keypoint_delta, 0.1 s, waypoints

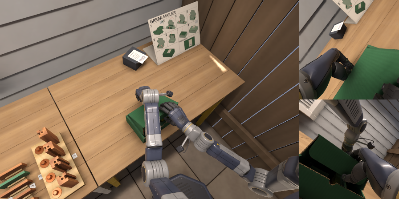R 125 771 376, -50 67 55, -45 -74 50, 53, tips 15 12 125, 21 81 126, 4 80 125, -12 81 121, -27 83 109. L 39 822 479, 1 100 -3, 20 -3 -98, 0, tips 12 -44 118, 23 -42 123, 4 -49 125, -13 -48 122, -28 -51 110. Base. Camera 896, 6 86 51, 100 -7 0

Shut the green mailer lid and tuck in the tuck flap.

R495498505508504493508517494t500501500i500500500m500500500l500500501 L501500501500500499500500499t505480490i496512494m501509495r500501500l500502500 B500500500
